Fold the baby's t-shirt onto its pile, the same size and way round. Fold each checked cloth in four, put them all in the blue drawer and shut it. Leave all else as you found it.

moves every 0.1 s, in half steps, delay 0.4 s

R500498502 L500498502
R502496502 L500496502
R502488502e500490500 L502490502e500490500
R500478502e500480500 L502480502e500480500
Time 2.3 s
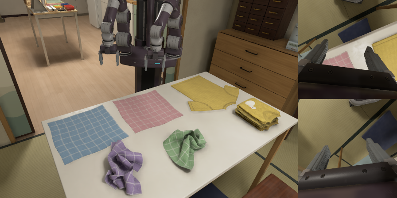C534 R441639555500600499600500496094e454540609 L514636535500600501600500496094e538545589

R500470502e500470498 L502470502e500470500
R502464502e500464498 L500462502e500464500
R502456502e500460502 L500454502e500458502
R500448502e502458506 L500448502e502456504
R500448502e500458504 L502450502e502456502
R500454500e500458500 L502454502e500458500
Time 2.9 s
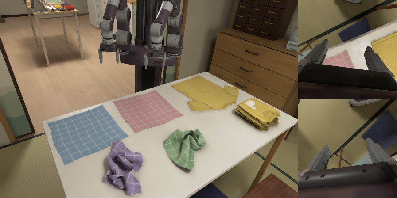C534 R441635555500600499600500496094e454536610 L514632535500600501600500496094e538542589

R502460502e500458498 L502460502e500460500
R502460502e500458500 L500460500e500460500
R500456502e500460500 L500456500e500458500
R500454502e500458500 L500454502e500456500
R502454502e500456500 L502456502e500456500
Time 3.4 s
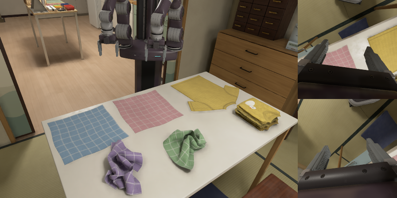C534 R441621555500600499600500496094e455522610 L514618535500600501600500496094e539528590

R502456502e500456500 L502456502e500456500
R502456502e500456500 L500454502e500456500
R500454502e500456500 L500454502e500456500
R500454502e500456500 L502456502e500456500
R502456502e500456500 L502456502e500458500
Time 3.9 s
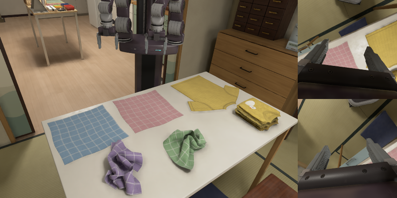C534 R441610555500600499600500496094e455513611 L514607535500600501600500496094e539518590

R502458502e500456498 L500456502e500458500
R500458502e500458498 L500456502e500460500
R500456502e500458500 L502456502e500458500
R502454502e500458502 L502456502e500458500
R502456502e500458500 L502458502e500460500
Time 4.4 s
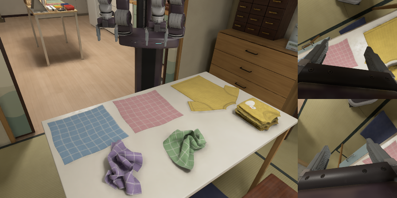C534 R441598555500600499600500496094e455501611 L514595535500600501600500496094e539506590

R500458502e500458498 L500458502e500460500
R500458502e500458500 L500456502e500458500
R502460502e500458498 L500460502e500460500
R502464502e500460496 L502466502e500462498
R500474502e498468494 L502476502e498468496
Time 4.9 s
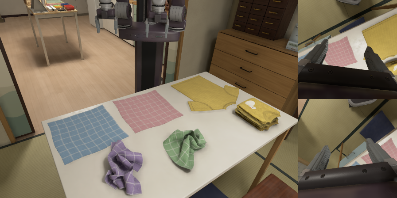C534 R441587555500600499600500496094e455489610 L514583535500600501600500496094e539494590

R500484502e498480496 L502484502e500480498
hold
hold
hold
B500500504
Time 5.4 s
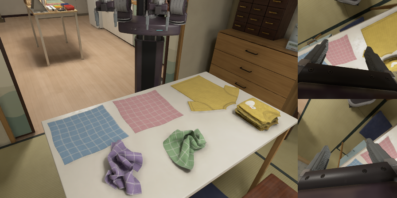C534 R441577555500600499600500496094e454478610 L514574535500600501600500496094e538484589

R502498502 B500500515
B500500529
L502498502 B500500541
B500500552
B500500561
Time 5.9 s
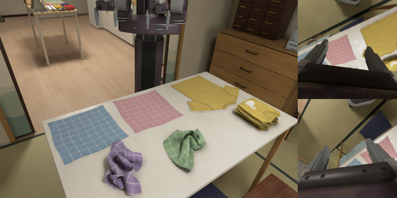C534 R442577555500600499600500497094e454478609 L514573535500600501600500497094e539483589

B500500568
B500500572
B500500574
B500500573
B500500569
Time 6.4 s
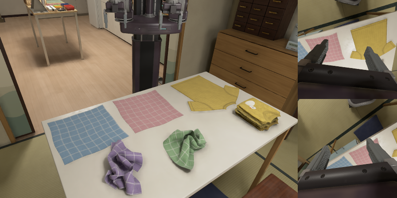C534 R458577544500600499599500516094e460478601 L533573538500600501599500515094e546483595

B500500563
B500500555
B500500545
B500500533
B500500519
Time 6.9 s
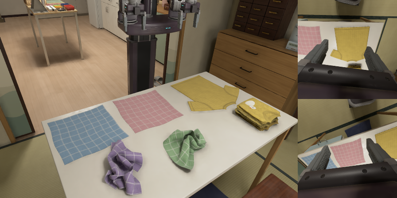C534 R485577535500600499591500542094e471478590 L559573550500600501591500542094e556483608

hold
hold
B500500500
B505500501
B517500501
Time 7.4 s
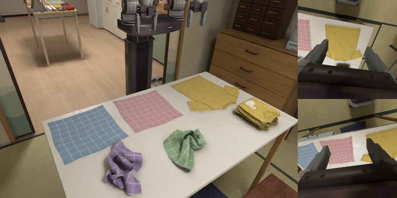C534 R499577533500600499584500554094e479478585 L570573557499600501585500553094e560483616

B532500500
B545499501
B552499501
B553499501
B548500501
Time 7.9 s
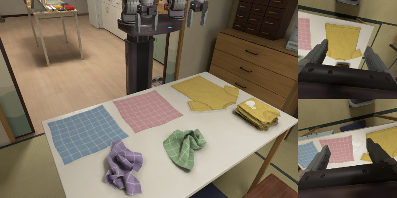C534 R500576531501600499584500554094e481478583 L571573555500600500585500553094e561483613

B540500501
B527500500
B512499500
hold
hold
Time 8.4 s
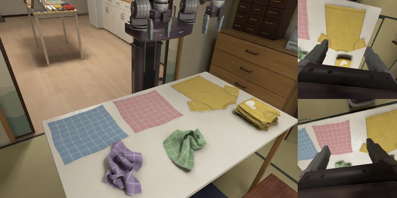C534 R516577505500600500584500554094e495478560 L588574529499600501584500554094e575483591

hold
hold
hold
hold
hold
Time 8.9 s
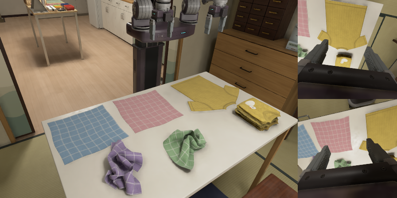C534 R518576503500600499584500554094e498477555 L589573527500600501585500553094e579483586

hold
hold
hold
R500506500e500508500 L502508500e500508500
R500520502e500522500 L500520502e500522500
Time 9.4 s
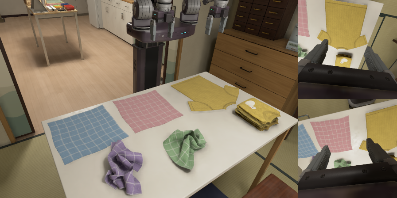C534 R518577502500600499584500554094e498478554 L589573526500600501584500554094e579483585

R500536502e500536500 L500534502e500536500
R500546502e502544496 L500546502e500544498
R500552502e502544494 L500552502e500546496
R500546502e502542498 L500546502e500542498
R500540502e500540500 L498540504e500540500
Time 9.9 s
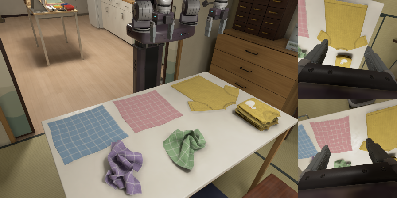C534 R518581502500600499584500554094e499482553 L590578526500600501584500553094e579487585

R500534504e500540502 L498536504e500540502
R500536504e500540502 L500536504e500540502
R500532502e498540504 L500532502e500538502
R500520502e496534508 L500520502e500532504
hold
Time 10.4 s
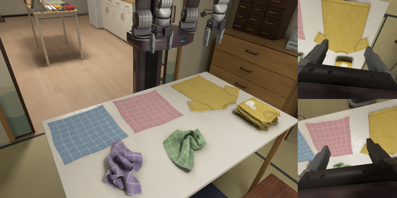C534 R518593501500600499584500554094e499492552 L589590526500600501584500554094e579497584

hold
hold
hold
hold
R504502506 L502502502
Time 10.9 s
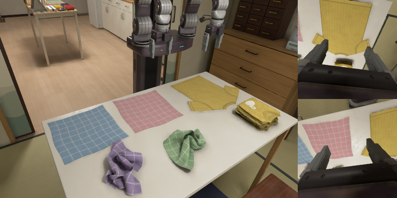C534 R518599502500600499584500554094e498500554 L590596526500600501584500553094e579506585

R508504510 L506506502
R516508516 L512512502
R526514522500498500495 L518516502500500500495
R534520528 L524520502500498500500
R540524534500500500496 L528524500500498500491
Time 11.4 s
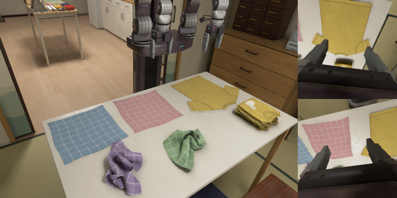C534 R519600502500600499584500554094e499500554 L590596526500600501585500553094e579506585

R546528538 L532530500
R552532545500498500496 L536534502498498498496
R558534549 L540538502
R561536551500498498496 L544540500500498500496
R563538553 L546542500
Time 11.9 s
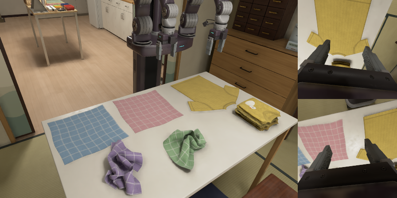C534 R528605509500600499584501554085e501501554 L596602526499600501584500554085e582507582

R567540555502498498495 L546544500498498498495
R569542557 L548544500498498498500
R571542559500498498495 L548544500500498498495
R571544559 L548546500
R571544559500498498496 L548546500498498500496
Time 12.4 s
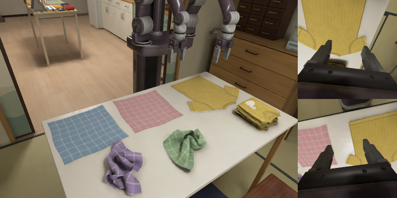C534 R545615522499600499583501556072e510504551 L608613525499600501583500556072e588513576

R569542557502498498500 L548544500
R569540557502498498496 L548544500498498498496
R565540555 L546542498
R561538551502498498496 L542540498500498498496
R558536549 L538536500
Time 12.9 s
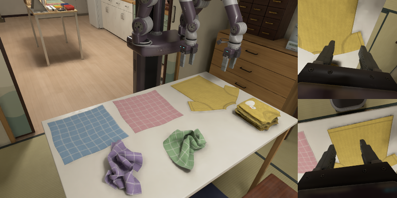C534 R565628537499600499582502557063e528511552 L621626525499600501582501557063e598521570

R556532545 L536534500
R550528539500498496500 L532530500
R542526534500498498496 L528526498500498498496
R534522528 L522520500
R528516524 L516516500
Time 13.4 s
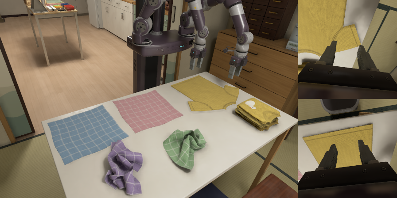C534 R582638551499600500581501558055e544521557 L634638524499600500581500558055e607531565

R520510516 L512512500
R512506510 L506506500
hold
L498498500
hold
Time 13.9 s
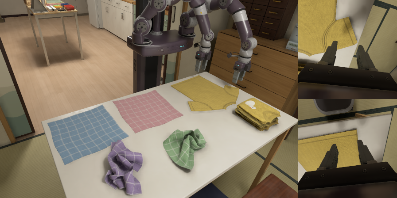C534 R593645559499600500581501559051e554530563 L641645524500600501581500559051e613538563

hold
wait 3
R496496500 L496496502
hold
R496498502
hold
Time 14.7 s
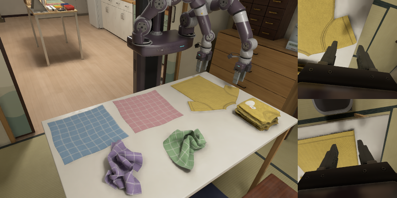C534 R594645559499600500581501559051e554531563 L641645523500600500581500559051e613539563

L498498500
R498504500500498498495 L496502500498500500496
R496514502 L494512502
R494526504500500500492 L494526504500500500496
R494538506 L492538504
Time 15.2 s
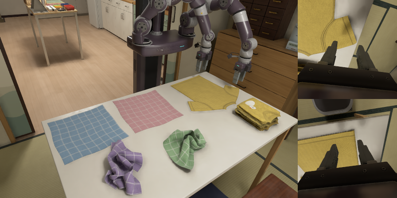C534 R594645559499600500581501559051e554531563 L641645524500600500581500559051e613539563

R494544506500500498496 L490542502500498500497
R494540504 L492538502
R494530504 L494528502
R496520502 L496520502
R498514500 L496514502
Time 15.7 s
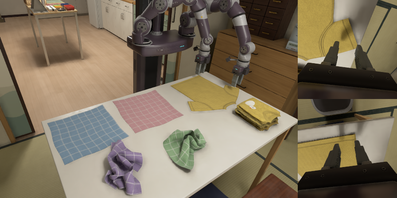C534 R593652560500600500580500559034e556534563 L640652524500600500581500559040e614542562

R498512500 L498512502
R498510500 L498510500
R498510500 L498510500
L498512500
R498512500
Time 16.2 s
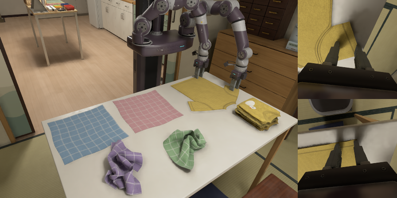C534 R593659561500600500580500559034e559540563 L639659524500600500580500560040e615547560

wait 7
R498508500 L498508500
R498506500 L498504500
hold
hold
hold
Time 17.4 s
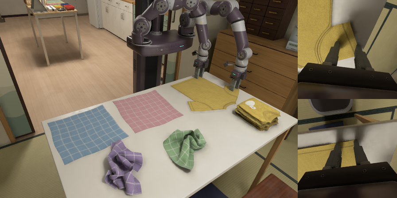C534 R592659561500600500580500560034e560541563 L639659524500600500580500560040e615548559

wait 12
R496506500500500500495 L496504500498500500494
R494504498500500500490 L494504498498500500490
R492504496 L492504496500500500493
R492504496500500500495 L490504496500500500490
R490504496 L490502496
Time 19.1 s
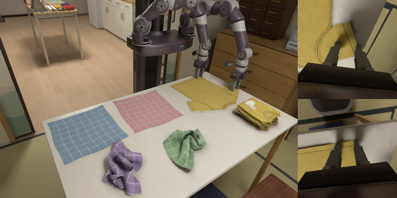C534 R592659561500600500580500560034e560541563 L639659524500600500580500560040e615548559

R492504496500500500495 L490502496500502502495
R492504496 L490502496
R492504496500500500496 L492502496500500500495
R490504496 L492502496
R490504496500500500497 L492502496500500500496
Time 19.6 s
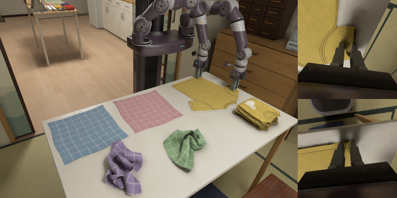C534 R591659560500600500580500560014e559540563 L638659523500600500580500560015e614547559

R490504496 L492502496
L492502498
R494504498
hold
R494504498500500500497 L496502500500500500497
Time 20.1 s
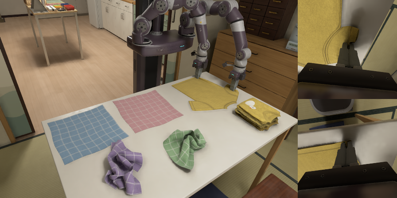C534 R590659559501600500580499560005e559540562 L637659522500600500580500559005e613548558

hold
hold
hold
hold
hold
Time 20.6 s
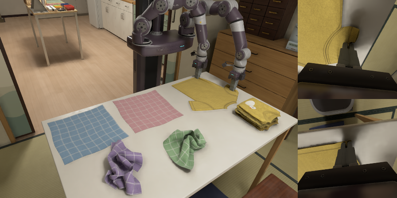C534 R590659559501600500580499559004e559540561 L636659522500600500580500559003e612548558

hold
R494502500500500500500 L494496498
R494500500502500498500 L490490494500500498500
R494498500504500494500 L486480490500500494500
R492494500506500492500 L480470488502500492500
R492490500508500490500 L476462486502500492500
R494488498510500488500 L474458482502500490500
R494488498510500488500 L472458480504500490500
R494488496510500486500 L468458478504500488500
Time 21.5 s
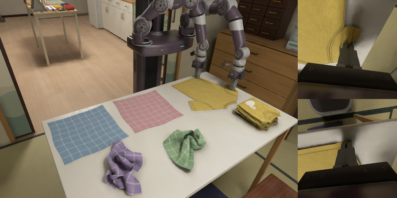C534 R589659558504600502580496559004e558539561 L634656520503600500580498560003e610546558

R494488496510500484500 L468462478504502488500
R494488496510500484500 L468468480504502488500
R494490498512500486500 L470476480502500488500
R494494498512500486500 L470484478502500488500
R494496496512500484500 L470494478504502488500
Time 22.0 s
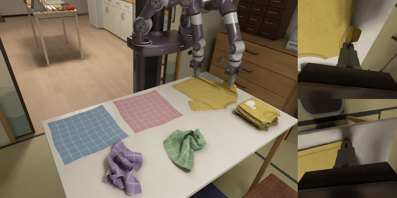C534 R588656557515598511579481558004e552536557 L627645515513599503580488559003e601538557

R492498496512500482500 L470506480504502486500
R490500496514500480500 L468514480504502484500
R490502496516500480500e462526484 L466522478504502482500e480516488
R488502494516500480500e470524480 L466526476504502482500e480516486
R488502494516500478500e474524478 L466530476506502482500e460548468
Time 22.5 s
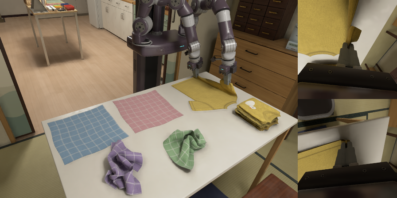C534 R587654556529593521575464555004e539539554 L619641509524597506578477558003e592537554

R490502494516500476500e480524478 L466534476506502480500e476534486
R490502494514500478500e488522474 L468532478506504482500e462554476
R492500496512500482500 L472526482506504484500
R492502498512500486500 L478524486504502488500
R494500498508498490500e502510482 L484516490502502492500
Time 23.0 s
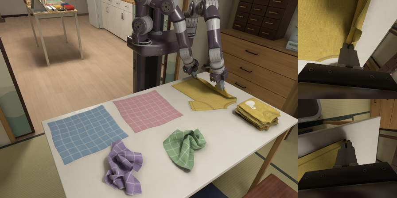C534 R584655554546582534566443548004e529546550 L610649503540591510574461555003e582546547

R496502500504500494500 L490512496502502494500
R498500502502500496500
L498500502
R500498502
hold
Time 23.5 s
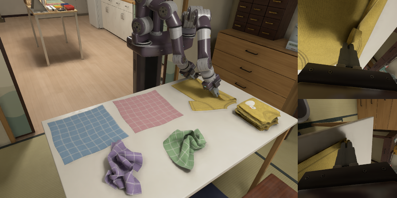C534 R582656553557571542557430543004e527551544 L604655498551585512570451552003e574558542

hold
hold
R502498502
R502500504 L502498502
hold
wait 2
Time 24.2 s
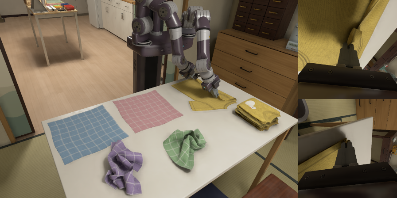C534 R582656553558570542556429542004e527551544 L604655498551585512570450551003e573559541

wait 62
R498498500 L496498500498500500500
Re506498492 L494500498496500500500
R496498498 L492500496496500502500
R494498498500500500510e506496490 L492500496496502504510e500500502
R494498500500500500504e508494490 L494498496496502502505e500500506
R496496500500500500510e504494494 L496494498496502502512
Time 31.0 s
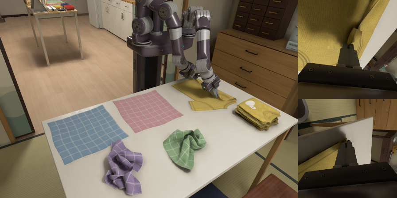C534 R582656553558570542556429542004e527551544 L604655498551585511570451552003e573559541

R496494498e504494494 L496494498496500502500e502494504
R496494500500500500508e504494492 L496494500496500500515e500496504
R496494500 L496492498496500502500e500492502
R496492498 L496490500498500502503
R492488496498500502500 L496486498496500504500
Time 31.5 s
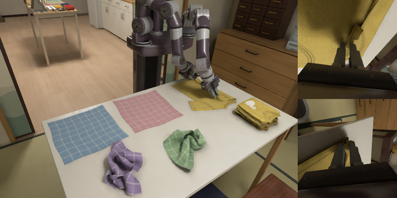C534 R581655552558570542556429542017e528550542 L602655497549587507572454553021e573558542

R488482494496500506504 L494480496494500508500
R484476492494500508500 L492472494492500510500
R484474490490500512500 L492468494492500512503
R486474490490500514500 L494466494490500512500
R488474494490498516504 L498466494490500512500
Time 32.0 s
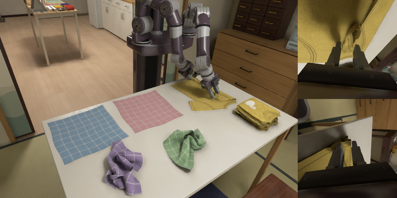C534 R579653551557571541557430542029e528547540 L601653496547588504573458554033e573555543

R494472498488498518500 L506470498492500514500
R502470502486500520503 L512470502492500514503
R508468506482500524500 L524470506492500514500
R510464508480498526503 L534468508494500516500
R512464508480498528500 L542468512496498516500
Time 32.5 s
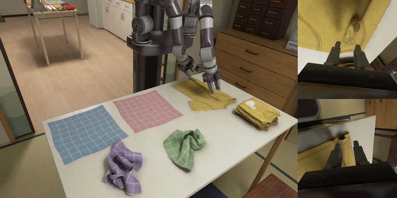C534 R575646548547581535565441548033e526537543 L599645494537593497577471557036e575546546

R514464508478500530503 L546470512496498516504
R516464510478500530500 L548472514496500516500
R516466510480500528500 L546472514496500516500
R514470508482500524500 L542474514496500514500
R510474504484500520500 L534480512498500512500
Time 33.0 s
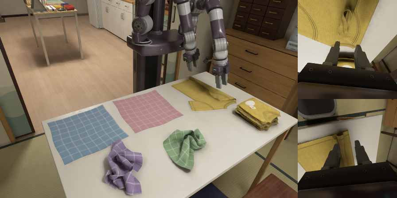C534 R577637549526595519576468557042e532522550 L608637495523597492580486559043e584537551

R506480502488502516500 L524486510500498508500
R504486500492502510503 L516490506500498504500
R502492500496500504500
L500498502
L498498502
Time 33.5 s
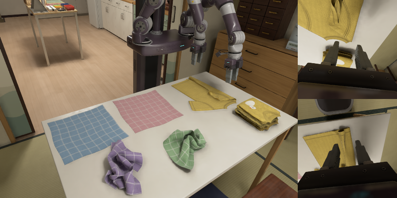C534 R582629551504600503580495560042e540514557 L619631498509599488581499559043e594533557

hold
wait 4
R496498502
hold
hold
hold
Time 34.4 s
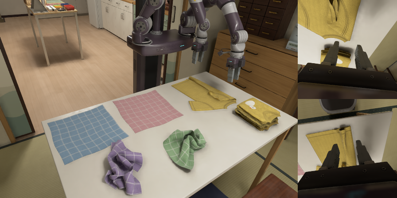C534 R582628551501600501580499560045e541514559 L621630499508599488580500560043e596532558

L498498502
R500500506 L498498506 B502498500
R502500512 L500498512 B504496500
R502498514 L502498516 B505494500
R502498518500500500500 L504498520 B506492500
R504498524 L504498524 B508491500
R504498526 L504498526 B509490500
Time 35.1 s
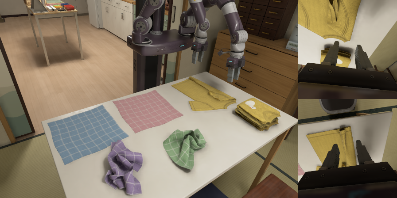C534 R582628552501600501580499560045e541514559 L621630499508599488580500560043e596532557

R506498528500500500500 L504498528 B510489500
R506498528 L506498528 B510489500
R504498528 L506498528 B510489500
R504500528 L504498528 B509490500
R504500526 L504498526 B508491500
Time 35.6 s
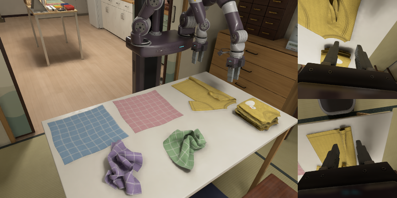C534 R582628552501600500580499560045e540515556 L621630499508599488580500560043e595529555

R504498522 L504498522 B507492500
R502498518 L504498518 B506493500
R502498512 L502498512 B504495500
R500498508 L500496508 B502497500
hold
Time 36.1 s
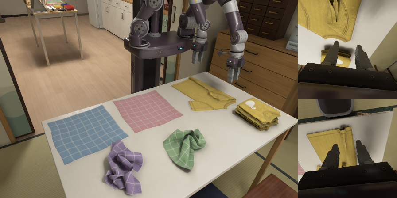C534 R582628551501600500580499560045e539515553 L621630499508599488580500560043e594526551

hold
hold
R500500500 L498500500
hold
hold
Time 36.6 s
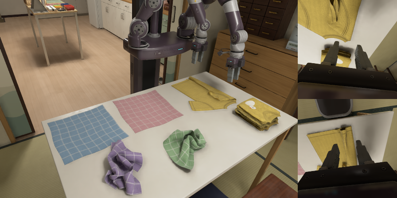C534 R582628551501600500580499560045e539515551 L620630499508599488580500560043e594525550

hold
R498508502500500500497 L500506500502500500500
R498520500500500500494 L502518498502500502495
R500534500 L504532494504500504500
R500540500500500500495 L508542492506500504496
